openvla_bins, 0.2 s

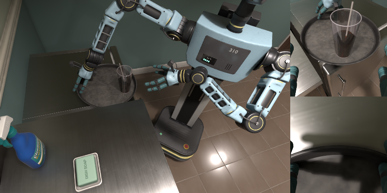R -376 -85 976, -58 52 63, -5 -80 60, 112, tips 18 -66 131, 19 66 131, -19 66 131, -19 -66 131. L 37 -92 829, -89 -1 46, 32 -73 60, 112, tips 19 67 131, 19 -66 131, -19 -66 131, -19 66 131. Camera 785, 10 -61 -79

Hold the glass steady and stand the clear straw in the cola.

113 128 126 128 128 128 255 128 128 128 128 128 128 128 128 128 128 128 128 128 128 128 128 128 128 255 128 128 128 128 128 128 128 128 128 128 128 128
